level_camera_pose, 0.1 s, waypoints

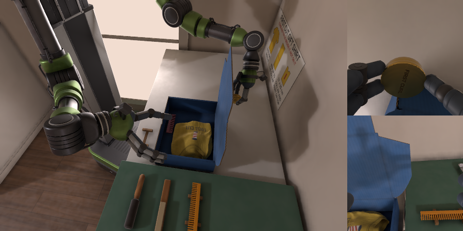R -34 441 303, 93 34 -11, -11 0 -99, 117, tips 0 -67 146, 12 66 147, -12 66 147. L 269 620 627, -16 99 -1, 6 0 -100, 42, tips 0 29 145, 12 -30 146, -12 -30 146. Base. Camera 730, -1 76 65, 100 2 0
R491610326593534489489500401117t500500500i500500500m500500500 L567655407484599499506500400042t500500500i500500500m500500500 B500500500

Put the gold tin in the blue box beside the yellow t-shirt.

R491607326593535490489500401116t500501500m500499500 L567652407484599499506500400027t500488497i500511498m500510498
